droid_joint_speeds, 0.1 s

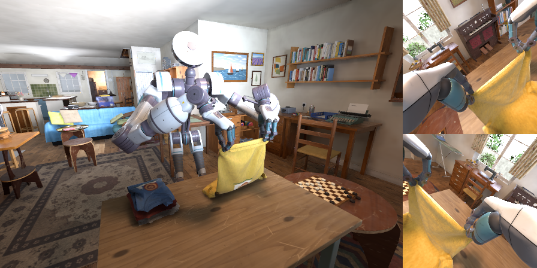R joints 76 30 -45 114 48 -87 33, 703 -8 1039, -3 9 -100, 88 47 2, 0, tips 22 55 151, 34 69 154, 6 66 153. L joints 58 49 -24 127 47 -92 42, 649 240 1038, 1 -8 -100, -100 6 -1, 0, tips 23 -53 151, 29 -71 154, 5 -66 152. Torso joints 472. Base. Camera 1388 -336 1308, -92 30 -27, 31 95 -2

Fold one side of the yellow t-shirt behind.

[-0.02, -0.08, -0.07, -0.21, -0.14, 0.10, -0.04, 1.00, 0.000, 0.000, 0.000, 0.000, 0.000, 0.000, 0.000, 0.000, 0.000, -0.01, -0.06, -0.09, -0.20, -0.15, 0.12, -0.09, 1.00, 0.000, 0.000, 0.000, 0.000, 0.000, 0.000, 0.000, 0.000, 0.000, 0.000, 0.000, 0.000, 0.00]
